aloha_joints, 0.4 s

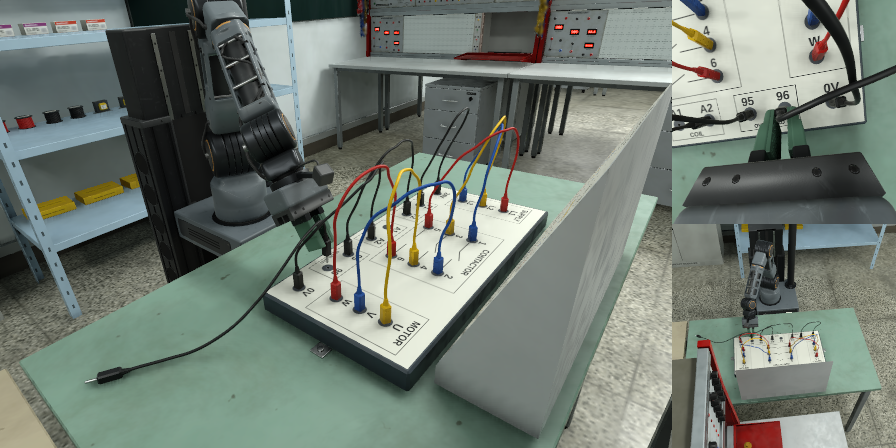R joints 25 7 123 29 26 -48, 477 -150 84, 50 0 -86, -1 -100 0, 12. Torso joints 341. Base. Camera 906 -589 431, -59 66 -46, 76 64 -5
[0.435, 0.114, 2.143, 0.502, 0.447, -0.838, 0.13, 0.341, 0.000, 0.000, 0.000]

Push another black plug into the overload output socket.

[0.434, 0.140, 2.162, 0.552, 0.406, -0.891, 0.00, 0.341, 0.000, 0.000, 0.000]
